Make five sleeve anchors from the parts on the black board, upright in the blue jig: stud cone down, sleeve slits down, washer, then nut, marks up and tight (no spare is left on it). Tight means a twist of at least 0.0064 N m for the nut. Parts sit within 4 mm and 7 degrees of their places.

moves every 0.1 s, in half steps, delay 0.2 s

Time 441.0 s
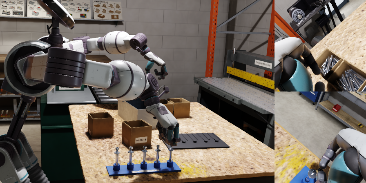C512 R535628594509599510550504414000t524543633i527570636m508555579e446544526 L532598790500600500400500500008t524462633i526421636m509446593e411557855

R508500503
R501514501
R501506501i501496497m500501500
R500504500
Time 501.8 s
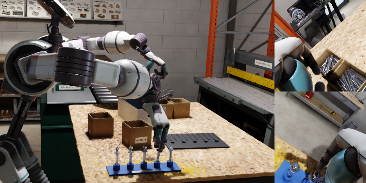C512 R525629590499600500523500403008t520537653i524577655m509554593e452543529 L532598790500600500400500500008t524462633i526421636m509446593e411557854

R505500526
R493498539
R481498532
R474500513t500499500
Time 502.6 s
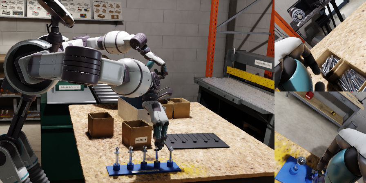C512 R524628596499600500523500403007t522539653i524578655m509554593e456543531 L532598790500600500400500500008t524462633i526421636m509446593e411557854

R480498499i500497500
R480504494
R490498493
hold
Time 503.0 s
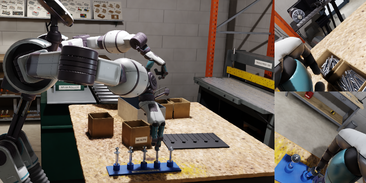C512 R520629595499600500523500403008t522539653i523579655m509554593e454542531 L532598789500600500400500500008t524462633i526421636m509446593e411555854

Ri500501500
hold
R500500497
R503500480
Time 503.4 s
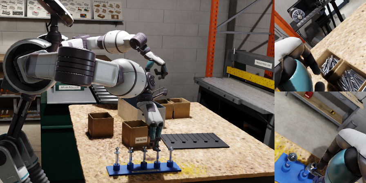C512 R519628594499600500523500403007t522539653i523577655m509554593e453543530 L532598789500600500400500500008t524462633i526421636m509446593e411556854

R508502462
R515502467
R520500486
R522498506
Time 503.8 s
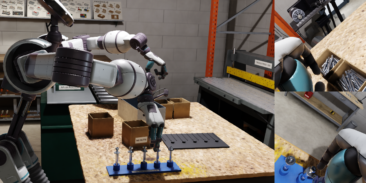C512 R520629589499600500523500403007t522538653i524578655m509554593e449544527 L532598790500600500400500500008t524462633i526421636m509446593e411556854

R522500515
R522500509
R521500499e511492509
R520500498t501503500
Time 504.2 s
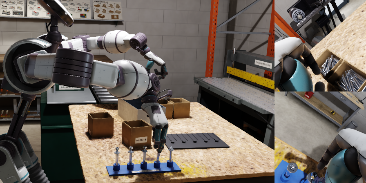C512 R524629590499600500523500403009t520537653i524578655m509554593e453544529 L532598790500600500400500500008t524462633i526421636m509446593e411556854

R515500508t501504500
R503504527
R492500541
R481498532t500499500
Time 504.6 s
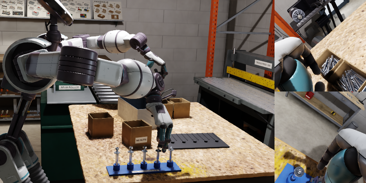C512 R528629591499600500523500403007t522539653i524578655m509554593e456543532 L532598789500600500400500500008t524462633i526421636m509446593e411555854

R476498512
R477498496e488494493
R483500488 Le500506500
R483500494i500499500
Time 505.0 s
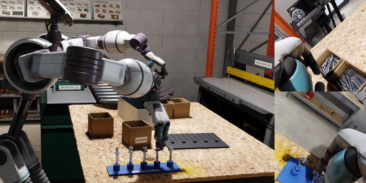C512 R525628597499600500523500403007t522539653i524578655m509554593e457543533 L532598790500600500400500500008t524462633i526421636m509446593e411555854

R482504501
R483496499i500497499
R482500490
R492500471i500497499e474498484
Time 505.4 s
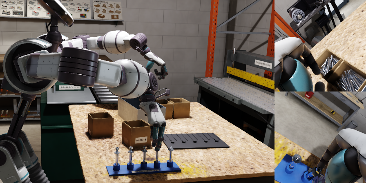C512 R521628595499600500523500403008t522539653i523579655m509554593e454543530 L532597789501600500400501500008t524462633i526421636m509446593e411556854

R506500459i500499500
R517500468i500501500
R522502488
R524500505
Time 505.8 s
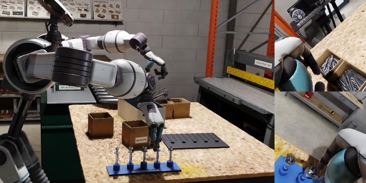C512 R520628589499600500523500403006t522539653i524576655m509554593e449544527 L532597789501600500400501500008t524462633i526421636m509446593e411555854

R521500513
R520500509
R521498499
R521500499t502502500
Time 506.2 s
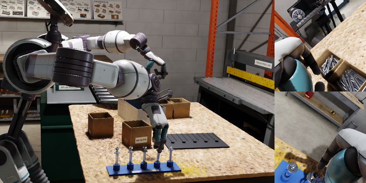C512 R524629590499600500523501403008t520537653i524577655m509554593e452543529 L532598789500600500400500500008t524462633i526421636m509446593e411555854

R518502508t502504499
R505502526t501504499e521494513
R490500539t500501500e522492515
R479498533e512494507
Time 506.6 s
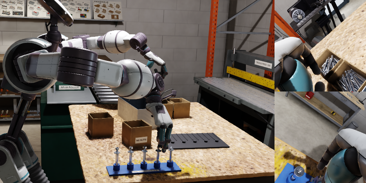C512 R528629591499600500523500403007t522538653i524577655m509554593e455543531 L532597789500600500400500500008t524462633i526421636m509446593e411555854

R477496513e496496498 Le501500501
R477500496
R483498488
R482506492
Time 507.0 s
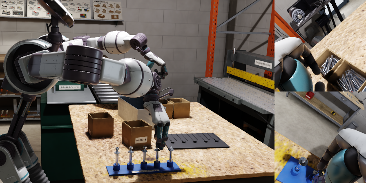C512 R524628596499600500523500403007t522539653i524578655m509554593e456542532 L532597790500600500400500500008t524462633i526421636m509446593e411556854

R482502501
R482500501i500498500
R483500491i500497500
R492500471
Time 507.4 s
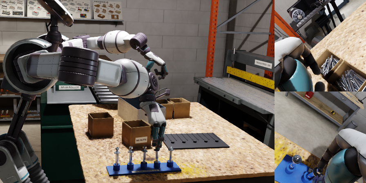C512 R521629595499600500523500403007t522539653i523579655m509554593e454543530 L532598789500600500400500500008t524462633i526421636m509446593e411556854

R504500458i500499500
R515500467e482496490
R523500487i500501500
R524500508
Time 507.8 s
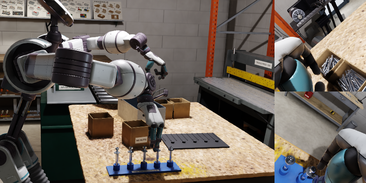C512 R520629589499600500523500403006t522539653i524577655m509554593e449544527 L532597789500600500400500500008t524462633i526421636m509446593e411556854

R519502515
R521498508
R523498498
R521500499
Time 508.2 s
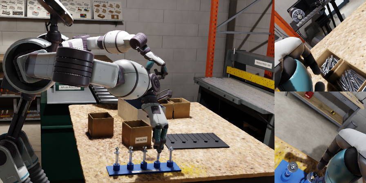C512 R524629590499600500523500403008t520538653i524577655m509554593e452543529 L532598790500600500400500500008t524462633i526421636m509446593e411556854

R517502509t502504499
R505502526t501503499
R490500539t500501500
R481500532e511494506
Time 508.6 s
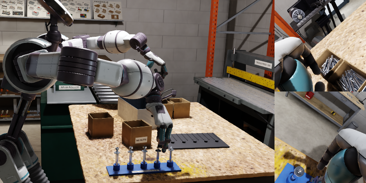C512 R528629591499600500523500403007t522539653i524577655m509554593e456543532 L532597789500600500400500500008t524462633i526421636m509446593e411556854

R477500513t500499500e497494497
R477500496e486500488
R483496488e483500488 Le500494500
R482502492e488500493
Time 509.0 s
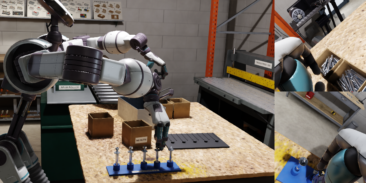C512 R524629596499600500523500403007t522539653i524578655m509554593e456542532 L532598790500600500400500500008t524462633i526421636m509446593e411556854

R483498502e490498493
R480502499i500498499e489504491
R480504494i500497499e483508485
R492494494
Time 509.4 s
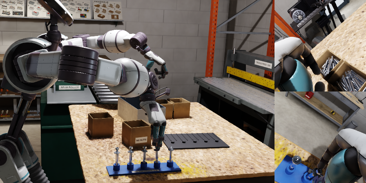C512 R521628595500600500523500403008t522539653i523580655m509554593e455542531 L532597789501600500400501500008t524462633i526421636m509446593e411555854

hold
hold
hold
hold
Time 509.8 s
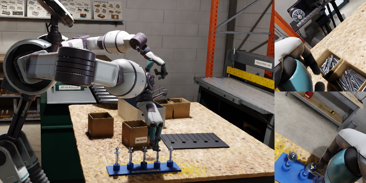C512 R519629594499600500523500403007t522539653i524577654m509554593e453543530 L532597789501600500400501500008t524462633i526421636m509446593e411556854

hold
R504500477
R510500461
R515500467501500499500
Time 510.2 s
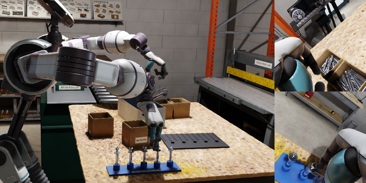C512 R519629594499600500523500403007t522539653i524577654m509554593e452543529 L532598790500600500400500500008t524462633i526421636m509446593e411556854

R520500486
R522500506
R522500515
R522500509e519488515
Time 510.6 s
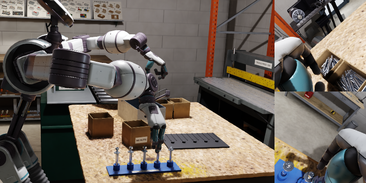C512 R522629588499600501523501403007t522539653i524577654m509554593e450544528 L532597789500600500400500500008t524462633i526421636m509446593e411556854

R521500499e512488510
R520500498t501502500e512494510
R514504509t501503500
R503500527
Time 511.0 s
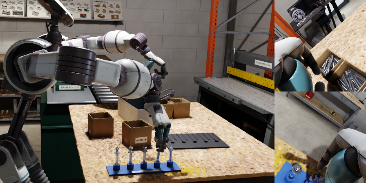C512 R527628590499600500523500403008t521537653i524577654m509554593e454542530 L532598790500600500400500500008t524462633i526421636m509446593e411555854

R492500541
R481498532t500499500
R476498512
R479500495
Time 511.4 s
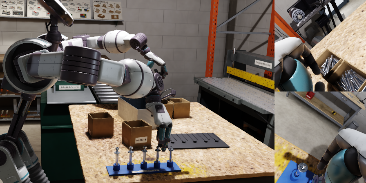C512 R527629595500600501523501403006t522539653i524577654m509554593e457542533 L532598789500600500400500500008t524462633i526421636m509446593e411555854

R483502488
R482502492
R480500502i500499500
R479500501
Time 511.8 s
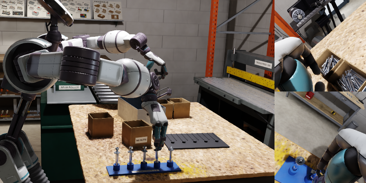C512 R523629595500600500523500403008t522538653i523578655m509554593e455543531 L532597789500600500400500500008t524462633i526421636m509446593e410555854

R482500492
R492500471i500498500e475498485
R507500458
R517500468
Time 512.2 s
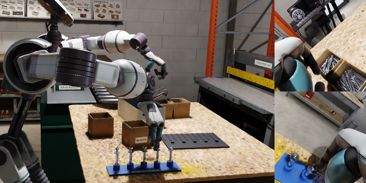C512 R519629594500600500523500403007t522538653i523577655m509554593e451543529 L532598790500600500400500500008t524462633i526421636m509446593e410555854

R523498487
R522500506
R521500513i500501500
R520500509t500501500
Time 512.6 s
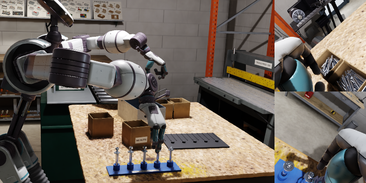C512 R522629588499600501523501403007t521538653i523577655m509554593e450544528 L532597789501600500400501500008t524462633i526421636m509446593e411556854

R521500499
R521500499
R518502508t501504499
R503502527e522492515
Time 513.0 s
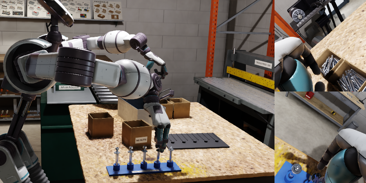C512 R527629590499600500523501403009t521537654i524578655m509554593e453543530 L532598790500600500400500500008t524462633i526421636m509446593e411556854

R490500539t501501500e525488521
R481498532t500499500
R477494513
R473510495
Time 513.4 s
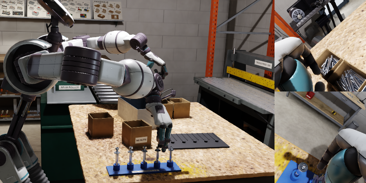C512 R527628596500600500523500403006t522540653i524578655m509554593e457541533 L532597789500600500400500500008t524462633i526421636m509446593e410554854

R483500488
R483500494i500499500
R480500502
R480500499i500497499
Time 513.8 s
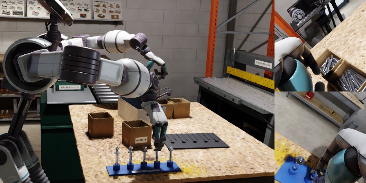C512 R523629595500600500523500403008t521539653i524579655m509554593e455543531 L532598789500600500400500500008t524462633i526421636m509446593e410555854

R482500490
R492500471i500497499
R506500459i500499500
R517500468i500501500
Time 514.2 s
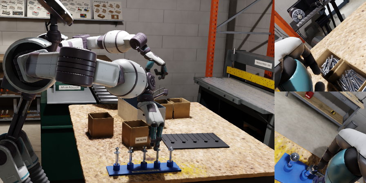C512 R519629594500600500523500403007t521539653i524577655m509554593e451544529 L532598790500600500400500500008t524462633i526421636m509446593e410555854

R523500487
R522500506e518488513
R519500515e522488515 Le501508501
R520498509
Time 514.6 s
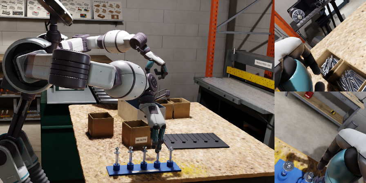C512 R522629588499600501523501403007t521539653i524577654m509554593e450544528 L532597789500600500400500500008t524462633i526421636m509446593e410555854

R523500498
R524496499
R515502508t502504500
R503502527
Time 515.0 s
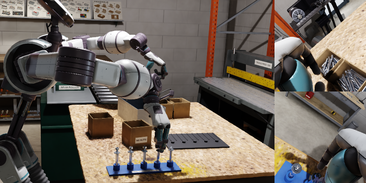C512 R526628590500600500523501403010t520536653i524577654m509554593e453543530 L532597790501600500400501500008t524462633i526421636m509446593e411556855

R492500541t501501500
R481500532t500499500
R476498512
R479500495e489496494
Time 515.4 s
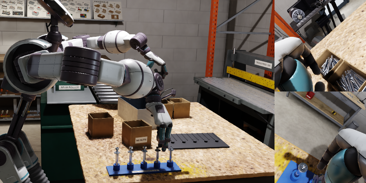C512 R527629595500600501523501403006t522540653i524577654m509554593e457543532 L532597789500600500400500500008t524462633i526421636m509446593e411556854

R483500488
R483500494
R480502502
R480500499i500498500
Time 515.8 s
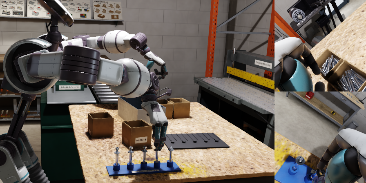C512 R523629595500600500523500403008t522538653i524579655m509554593e455542531 L532597789500600500400500500008t524462633i526421636m509446593e411555854

R480500494i500497500
Ri500497500
Ri500499500
R501500499
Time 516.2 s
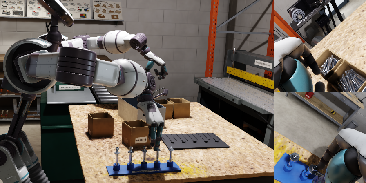C512 R519629595500600500523500403007t522539653i524578655m509554593e453543530 L532598790500600500400500500008t524462633i526421636m509446593e411555854

Ri500501500
R502500496
R504500477
R508502462
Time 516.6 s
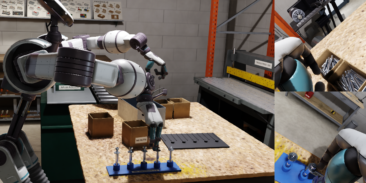C512 R519629594500600500523501403007t522538653i524577655m509554593e452543529 L532598789500600500400500500008t524462633i526421636m509446593e411555854

R515502469500500500500
R522500488e504492504
R522500506
R521498513
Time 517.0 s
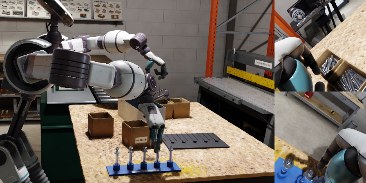C512 R521629588499600501523501403007t522538653i524577655m509554593e449544527 L532597789500600500400500500008t524462633i526421636m509446593e410555854

R520502509
R523498498t501502500
R521500499
R517502509
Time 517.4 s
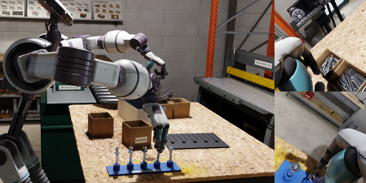C512 R525629590499600500523500403009t520536654i524577655m509554593e453543530 L532598790500600500400500500008t524462633i526421636m509446593e410555854

R503502527t501503499
R490500539t500501500
R481498532t500499500e515492513
R477498513 Le500506500
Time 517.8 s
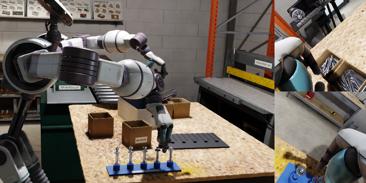C512 R528629593499600500523501403006t522540653i524577655m509554593e457543532 L532598789500600500400500500008t524462633i526421636m509446593e411555854

R479498495
R481504488
R483500494
R482502501
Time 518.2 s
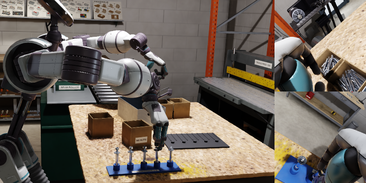C512 R524629596500600500523500403008t521539653i524578655m509554593e455543531 L532598790500600500400500500008t524462633i526421636m509446593e410555854

R480500499i500497500
R480498491i500496499e483496491
R492500471
R506500459i500500499
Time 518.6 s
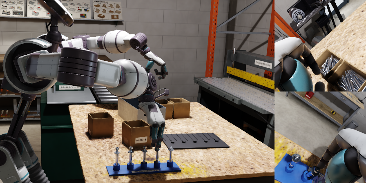C512 R520629595500600500523500403007t522539653i523578655m509554593e453543530 L532598789500600500400500500008t524462633i526421636m509446593e411555854

R517502468i500501500
R523500487
R522500506
R521500513
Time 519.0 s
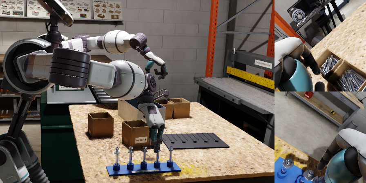C512 R521629588499600501523501403007t521539653i524577654m509554593e449544527 L532597789500600500400500500008t524462633i526421636m509446593e411555854

R521498508
R523500498t501502500
R521500499
R517502509e519488515
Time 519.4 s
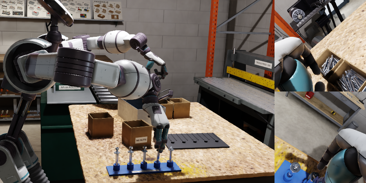C512 R525629590499600500523501403009t520537654i524577655m509554593e452544529 L532598790500600500400500500008t524462633i526421636m509446593e411555854

R503500527t501503499e522486518
R490498539t500501499
R481498532
R474506513t500499500
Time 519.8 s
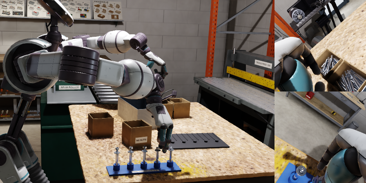C512 R528629593499600500523500403006t522540653i524577655m509554593e457541533 L532597789500600500400500500008t524462633i526421636m509446593e410554854

R479500495
R483498488
R482500492
R480500502
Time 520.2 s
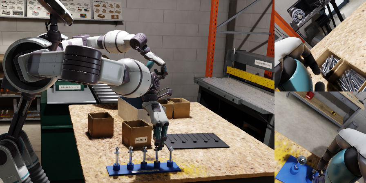C512 R524629596500600500523500403007t522539653i524578655m509554593e455542532 L532598790500600500400500500008t524462633i526421636m509446593e410555854

R480500499
R483500491i500497500
R492500471
R506502459
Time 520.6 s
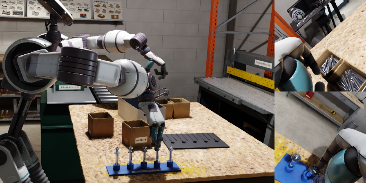C512 R520629595500600500523500403007t521539653i524578655m509554593e453543530 L532598790500600500400500500008t524462633i526421636m509446593e410555854

R517502468i500501500
R522500488i500501500e503496500
R522500506e517490512 Le503506503
R521500513
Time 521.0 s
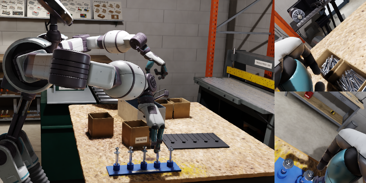C512 R520629589499600501523501403006t521539653i524577655m509554593e449545527 L532597789500600500400500500008t524462633i526421636m509446593e410555854

R524490508
R520506498t501501500
R521502499
R518502508t502504500
